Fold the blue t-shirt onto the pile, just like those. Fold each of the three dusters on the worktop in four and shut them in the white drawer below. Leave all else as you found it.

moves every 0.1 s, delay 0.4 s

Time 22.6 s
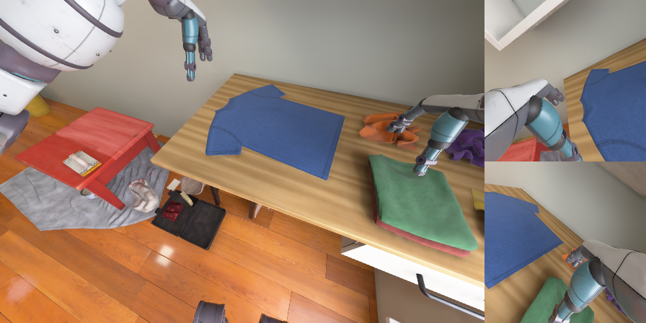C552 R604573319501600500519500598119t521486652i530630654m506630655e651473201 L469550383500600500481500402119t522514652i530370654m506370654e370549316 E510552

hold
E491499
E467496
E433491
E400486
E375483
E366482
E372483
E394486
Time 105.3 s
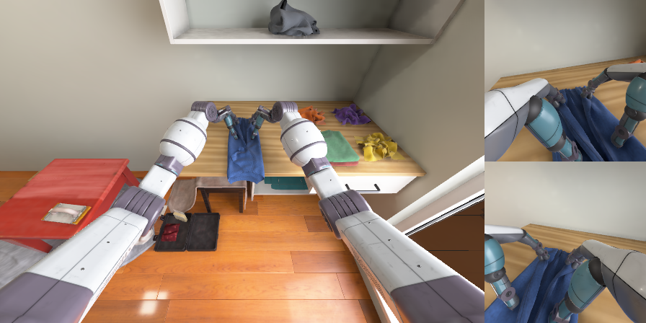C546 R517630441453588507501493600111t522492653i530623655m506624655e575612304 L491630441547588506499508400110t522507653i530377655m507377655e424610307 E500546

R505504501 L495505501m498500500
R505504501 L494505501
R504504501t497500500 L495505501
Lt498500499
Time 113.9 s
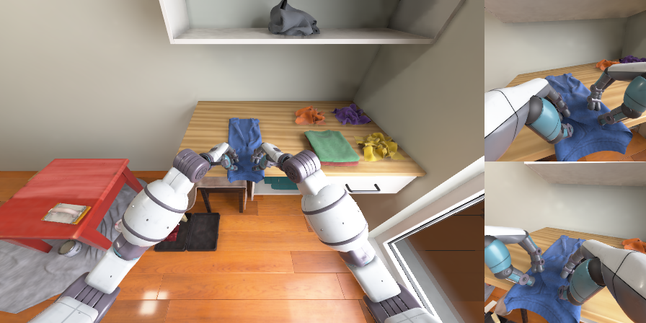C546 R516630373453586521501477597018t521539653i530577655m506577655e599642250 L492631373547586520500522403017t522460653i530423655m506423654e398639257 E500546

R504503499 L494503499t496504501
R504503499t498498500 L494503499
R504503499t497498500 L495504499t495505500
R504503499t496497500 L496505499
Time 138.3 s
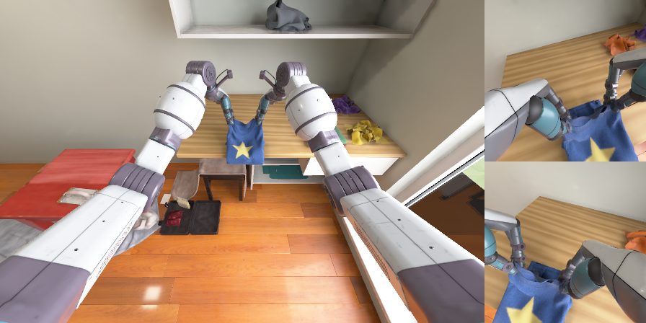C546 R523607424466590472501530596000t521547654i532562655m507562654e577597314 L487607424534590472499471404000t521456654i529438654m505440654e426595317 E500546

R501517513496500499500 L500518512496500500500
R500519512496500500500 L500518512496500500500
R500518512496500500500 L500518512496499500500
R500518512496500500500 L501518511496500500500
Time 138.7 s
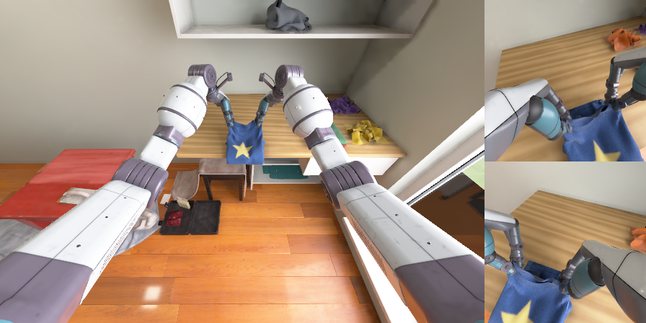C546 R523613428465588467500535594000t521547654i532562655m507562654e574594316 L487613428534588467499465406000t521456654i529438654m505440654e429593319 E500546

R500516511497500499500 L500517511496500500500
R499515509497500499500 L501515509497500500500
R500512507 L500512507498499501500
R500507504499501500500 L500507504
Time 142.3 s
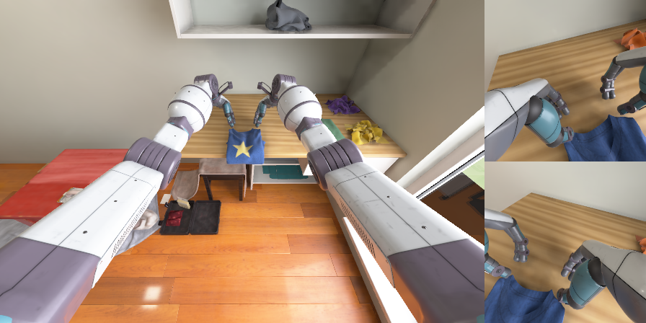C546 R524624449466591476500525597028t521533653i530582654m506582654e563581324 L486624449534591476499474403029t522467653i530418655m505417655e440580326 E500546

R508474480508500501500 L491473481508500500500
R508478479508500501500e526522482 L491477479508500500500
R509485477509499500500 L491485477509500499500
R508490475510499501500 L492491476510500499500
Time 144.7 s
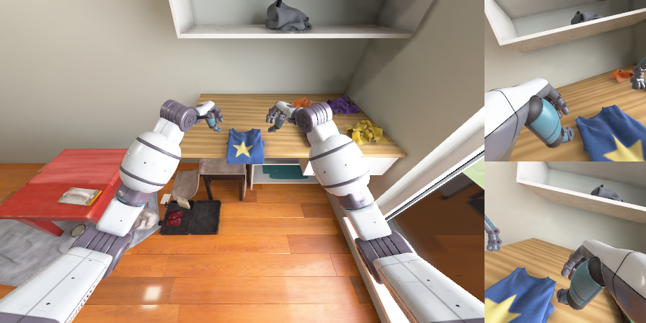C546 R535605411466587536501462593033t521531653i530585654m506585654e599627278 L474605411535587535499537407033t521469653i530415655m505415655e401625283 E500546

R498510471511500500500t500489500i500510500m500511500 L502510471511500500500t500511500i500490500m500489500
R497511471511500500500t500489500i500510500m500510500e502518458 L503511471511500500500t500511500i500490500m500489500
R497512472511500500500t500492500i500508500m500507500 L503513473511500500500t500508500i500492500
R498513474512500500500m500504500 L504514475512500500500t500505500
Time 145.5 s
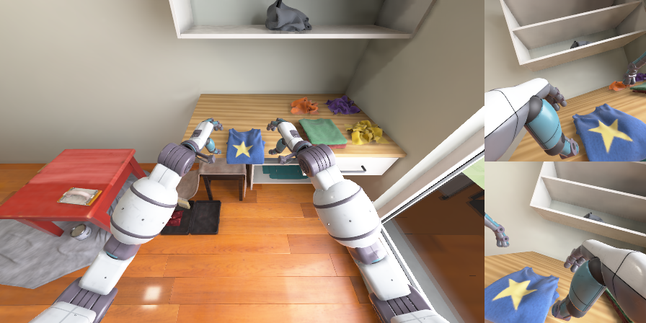C546 R533611389466573559501437578087t521505653i530612655m506612654e602642247 L476610389535573558499562422087t521495653i530388655m505388655e398640253 E500546

R493521479512500500500 L505521480513499500500
R493522482512501500500 L507523483513499500500
R493522486513501500500 L508524486513500501500
R492523490513500500500 L509524490512500500500
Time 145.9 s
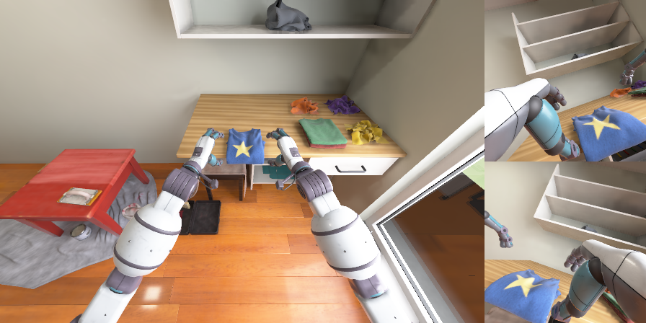C546 R532616379467561571500424565090t521503653i530613655m506613654e597648228 L478616380535562570500575434090t521497653i530387655m505387655e403648234 E500546

R491523495512500500500 L510523495512500500500
R489524503511500501500 L513525503511500500500
R487524511510500501500 L514525510511500500500
R487519517509500500500 L513519516509500500500
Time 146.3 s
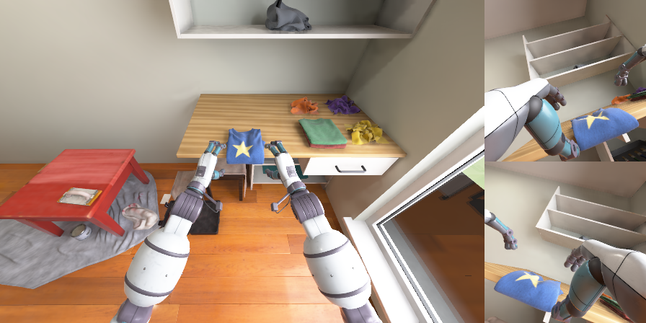C546 R529624372467548581500414551090t521503653i530613655m506613654e586653212 L480624372535547581500586449090t521498653i530387655m505387655e416654216 E500546

R489512519507500500500 L511511519506500500500
R492505520 L509504521503500500500
R494501522501500500500 L507501522
R496499523 L504500523
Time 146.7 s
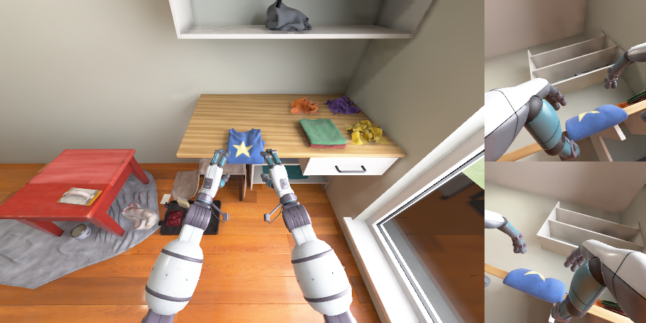C546 R525633373467533588500407536090t521503653i530613655m506613654e573656208 L485633373535533588500594465090t521498653i530387655m505387655e434657210 E500546

R497499521 L502499521
R498500513 L501500513
hold
hold
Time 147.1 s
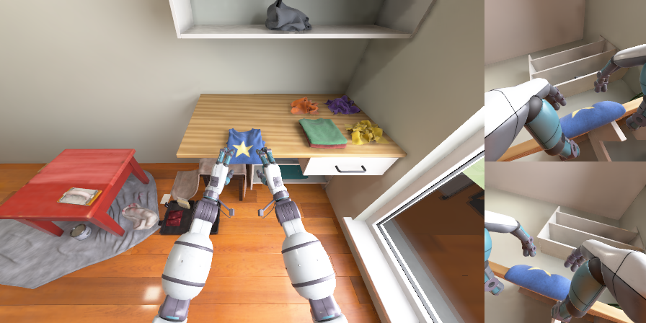C546 R521635381467527590500404529090t521503653i530613655m506613654e567657216 L489635381535527590500596471090t521498653i530387655m505387655e442658217 E500546

hold
Rt500504500i500498500m500498500 Lt500497500i500501500m500502500
Rt500507500i500495500m500495500 Lt500494500i500505500m500505500
Rt500507500i500495500m500495500 Lt500494500
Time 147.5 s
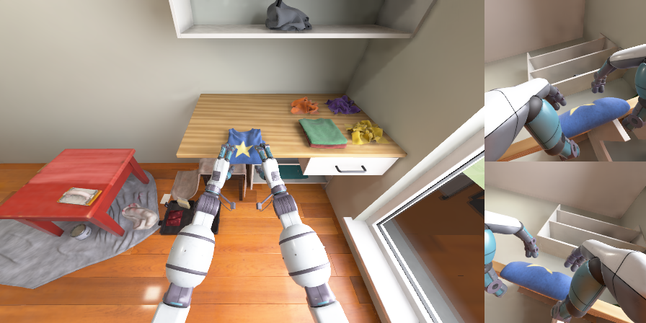C546 R520635387467528590500404529090t521503653i530613655m506613654e566657222 L489635387535528589500595470090t521498653i530387655m505387655e443658222 E500546

Rt500506500i500495500m500495500 Lt500495500i500505500m500505500
Rt500505500i500495500m500495500 Lt500495500i500505500m500505500
Rt500505500i500495500m500495500 Lt500496500i500505500m500505500
Rt500505500i500495500m500495500 Lt500496500i500505500m500505500
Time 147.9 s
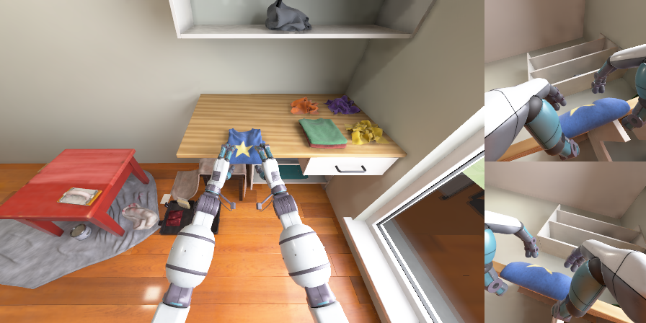C546 R520635387467528590500404529084t521506653i530611655m506611654e566657222 L489635387535528589500595470086t521495653i530388655m505389655e443658222 E500546

Rt500504500i500495500m500495500 Lt500496500i500505500m500505500
Rt500504500i500495500m500495500 Lt500496500i500505500m500505500
Rt500504500i500495500m500495500 Lt500496500i500505500m500505500
Rt500504500i500495500m500495500 Lt500496500i500505500m500505500
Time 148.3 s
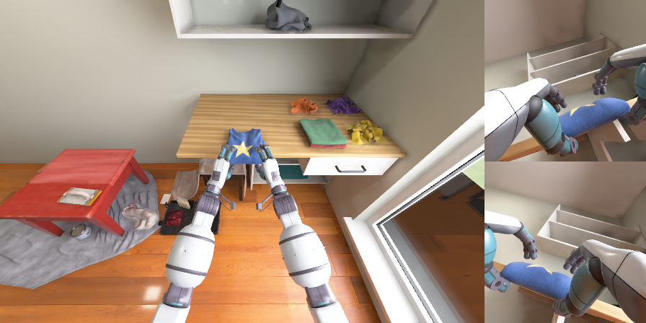C546 R520635387467528590500404529071t521513653i530604655m506604654e566657222 L489635387535528589500595470073t521489653i530395655m505396655e443658223 E500546

Rt500503500i500495500m500495500 Lt500496500i500505500m500505500
Rt500503500i500495500m500495500 Lt500496500i500505500m500506500
Rt500503500i500495500m500495500 Lt500496500i500505500m500506500
Rt500504500i500495500m500495500 Lt500496500i500505500m500506500
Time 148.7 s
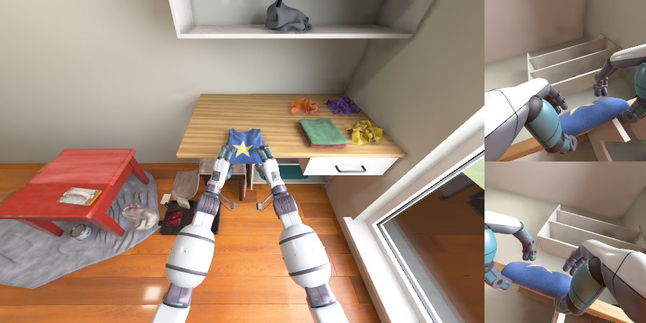C546 R520635387467528590500404529059t521518653i530598655m506598655e566657222 L489635387535528589500595470062t521484653i530401655m506402655e443658223 E500546

Ri500495500m500495500 Lt500496500i500505500m500506500
Rt500504500i500495500m500495500 Lt500496500i500505500m500506500
Rt500504500i500495500m500495500 Lt500496500i500505500m500506500
Rt500504500i500495500m500495500 Lt500496500i500505500m500506500
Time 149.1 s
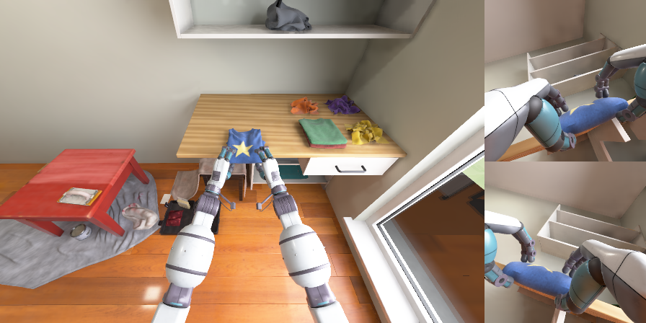C546 R520635387467528590500404529049t521522653i530592655m506592654e566657222 L489635387535528589500595470051t521479653i530408655m506409655e443658223 E500546

Rt500504500i500495500m500495500 Lt500495500i500505500m500506500
Rt500504500i500495500m500495500 Lt500495500i500505500m500506500
Rt500504500i500495500m500495500 Lt500495500i500506500m500506500
Rt500504500i500495500m500495500 Lt500495500i500506500m500506499
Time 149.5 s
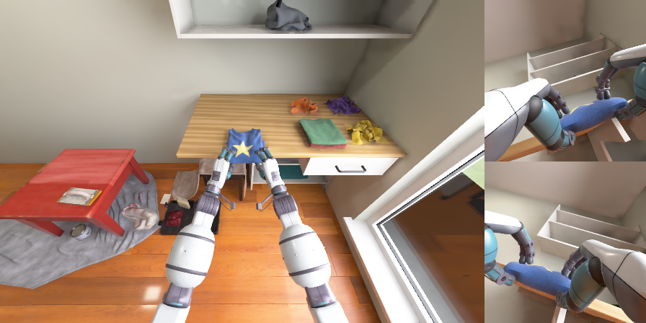C546 R520635387467528590500404529039t521526653i530585655m506585655e566657222 L489635387535528589500595470039t522475653i530414655m506417655e443658223 E500546

Rt500504500i500495500m500495500 Lt500495500i500506500m500507499
Rt500504500i500495500m500495500 Lt500495500i500506500m500507499
Rt500505500i500494500m500494500 Lt499494500i500506500
Rt499505500i500494500m500494500 Lt499494500i500507500m500507499
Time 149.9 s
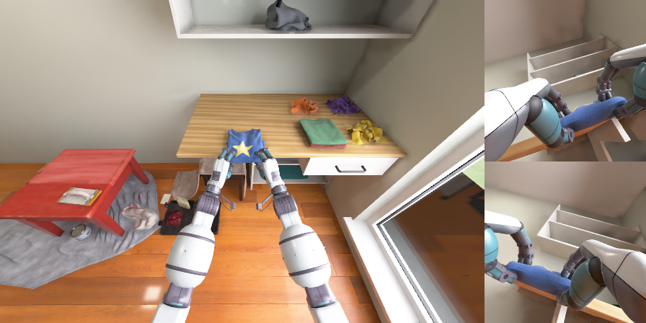C546 R520635387467528590500404529028t522531653i530579655m506579655e566657222 L489635387535528589500595470027t522469653i530421655m506423655e443658223 E500546

Rt499505500i500494500m500494500 Lt500494500i500507500m500502499
Rt500505500i500494499m500494499 Lt500493499i500508499
Rt500506500i500493499m500493499 Lt500492499i500509498
Rt500507500i500494500m500493499 L500501501t500496499i500506499m501503499
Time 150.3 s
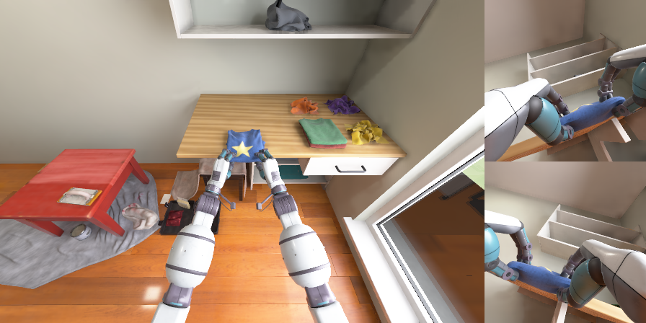C546 R520635387467528590500404529017t522535653i530573655m506573655e566657222 L489635387535528589500596470016t522464654i530428655m505428655e443658223 E500546

Rt500503499i500494499m500493499 Lt501486496i499511496m501507497
Rt501510498i500493498m500495498 Lt502475492i499518493m501511496
Rt502523493i499486494m500491495 Lt503467488i499522490m501513495
Rt503533488i499480491m501488493
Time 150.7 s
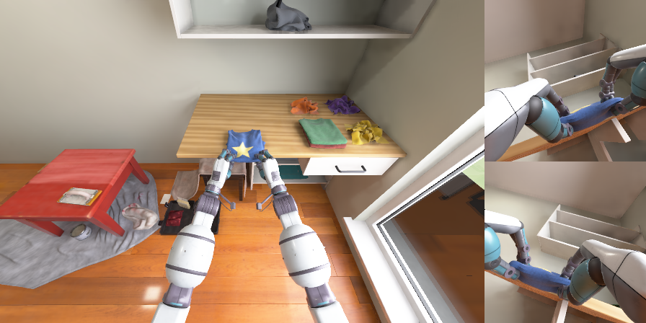C546 R520635387467528590500404529008t521539654i530567655m506567655e566657222 L489635387535528589500596471010t522461654i530433656m505428655e443658223 E500546

Rt504534487i499479490 Li499523490m500511495
Lt504468488
Lt504468488
Li498524490m501511495
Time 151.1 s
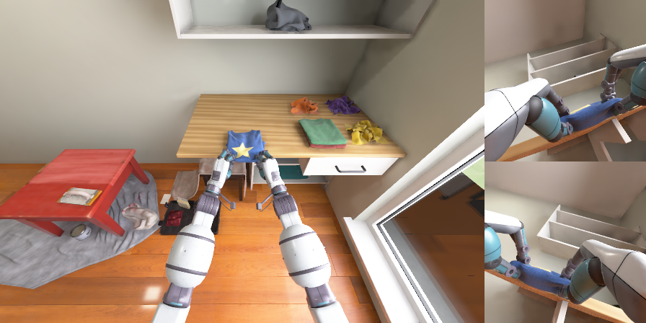C546 R520635387467527590500404529004t521540654i530564655m505565656e566657222 L489635387535527590500596471005t522459654i529435656m506431655e443658223 E500546

hold
hold
Lt504467487i499524490m501512495
hold
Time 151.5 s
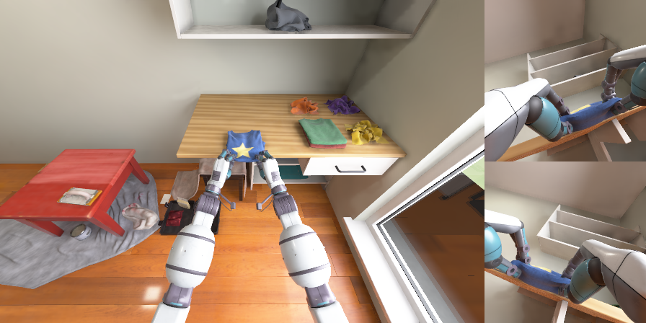C546 R520635387467527590500404529003t520541654i527564655m506565656e566657222 L489634387535527590500596471004t522458654i532435656m505432655e443658223 E500546

hold
Lt503466487
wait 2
R500493501499500500500 L500496502
R500485501498500500500 L500488502498500500500
R500479501497499500500 L499481502497500500500
R500478500497499500500 L499477501496500500500
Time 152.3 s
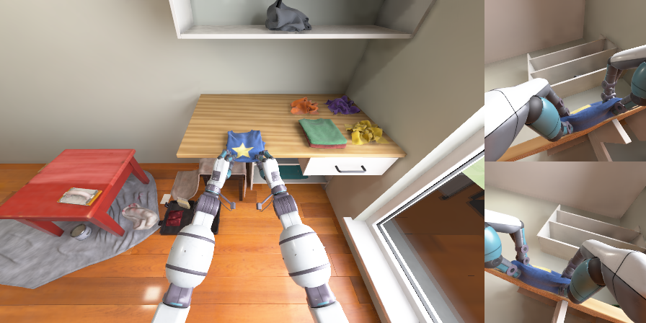C546 R520635387467527590500404529003t520541654i527564655m506565656e566657222 L489634387535527590500596471004t522459654i531436655m506433655e443658223 E500546

R500475500497500500500 L499475501496500500500
R500474500497500500500 L500473501496500500500
R500471502496500500500 L500471503496500500500
R501470504495500500500 L500470505495500500500
